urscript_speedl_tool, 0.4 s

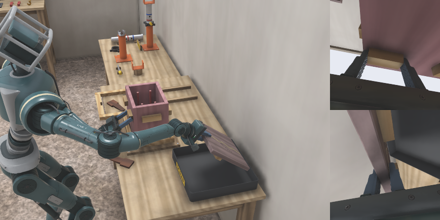R 185 1004 1277, 67 59 45, -59 79 -16, 18. L -192 1057 1522, 84 -50 22, -26 0 97, 65. Base. Camera 1241, 0 56 83, 100 0 0

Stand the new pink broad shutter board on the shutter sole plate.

speedl(in_tool([0.000, 0.000, 0.000, 0.00, 0.00, 0.00]), a=5) # right
rq_move(255) # right
speedl(in_tool([0.002, -0.001, -0.003, 0.01, 0.01, -0.04]), a=5) # left
rq_move(59) # left
set_base([0.000, 0.000, 0.000])
